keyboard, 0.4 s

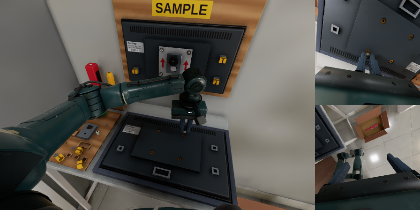R 409 214 35, 0 100 0, 91 0 -41, 110. L 103 437 364, 0 100 0, -100 0 4, 12. Base. Head 24 41. Camera 531, 0 66 75, 100 0 0

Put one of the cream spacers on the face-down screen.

L> f13 x5
